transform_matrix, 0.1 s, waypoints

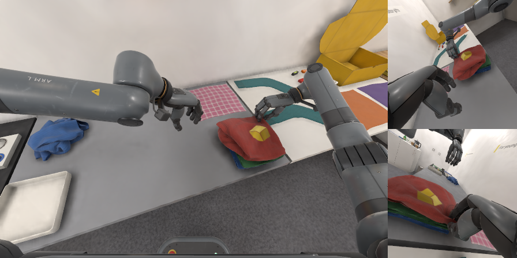R 601 -301 836, -11 33 -94, 4 94 33, 1, tips 18 43 120, 25 60 125, 6 60 124, -13 57 121. L 453 22 975, 1 0 -100, -61 79 -1, 39, tips 16 -19 124, 26 -75 125, 6 -75 124, -15 -75 121. Base. Head 0 50. Camera 126 1 1332, 64 0 -77, 0 -100 0
right matrix: -0.993 0.043 -0.106 0.601 0.006 0.944 0.329 -0.301 0.114 0.326 -0.939 0.836; gripper: 0.001; thumb: 0.018 0.043 0.120; index: 0.025 0.060 0.125; middle: 0.006 0.060 0.124; ring: -0.013 0.057 0.121
left matrix: -0.794 -0.608 0.010 0.453 -0.608 0.794 -0.003 0.022 -0.006 -0.008 -1.000 0.975; gripper: 0.039; thumb: 0.016 -0.019 0.124; index: 0.026 -0.075 0.125; middle: 0.006 -0.075 0.124; ring: -0.015 -0.075 0.121
base: 0.000 0.000 0.000
head: 0.001 0.872

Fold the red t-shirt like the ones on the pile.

right matrix: -0.993 0.031 -0.118 0.600 -0.008 0.949 0.315 -0.303 0.121 0.314 -0.942 0.832; gripper: 0.000; thumb: 0.021 0.066 0.109; index: 0.023 0.038 0.116; middle: 0.006 0.048 0.120; ring: -0.013 0.053 0.121
left matrix: -0.794 -0.608 0.009 0.453 -0.608 0.794 -0.002 0.022 -0.006 -0.007 -1.000 0.974; gripper: 0.040; thumb: 0.017 -0.018 0.124; index: 0.026 -0.074 0.125; ring: -0.015 -0.074 0.121
head: 0.012 0.872
